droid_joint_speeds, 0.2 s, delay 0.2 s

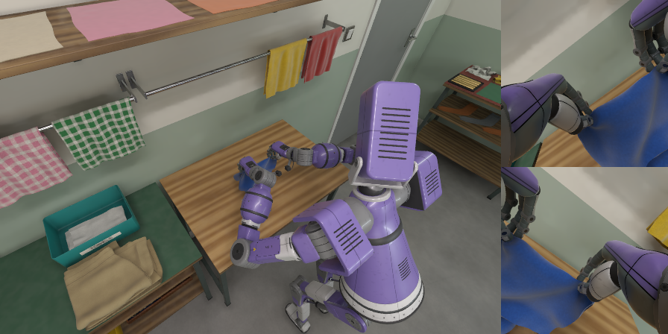R joints 77 31 -67 115 4 -79 67, 569 -36 157, 42 3 -91, 90 8 42, 0, tips 16 44 122, 23 59 126, 2 56 126, -12 50 122. L joints 56 35 -39 120 6 -72 46, 569 119 157, 42 -4 -91, -90 8 -42, 0, tips 19 -42 123, 22 -58 127, 5 -55 125, -12 -49 121. Torso joints 436. Base. Camera -60 556 1052, 53 -39 -75, -57 -82 2

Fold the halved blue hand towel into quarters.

[-0.18, 0.13, 0.00, 0.12, 0.01, 0.03, 0.05, 1.00, 0.000, 0.000, 0.000, 0.000, 0.000, 0.000, 0.000, 0.000, 0.000, 0.000, 0.000, 0.000, -0.14, -0.07, -0.08, 0.05, -0.11, -0.11, 0.06, 1.00, 0.000, 0.000, 0.000, 0.000, 0.000, 0.000, 0.000, 0.000, 0.000, 0.000, 0.000, 0.000, 0.000, 0.000, 0.000, 0.00]
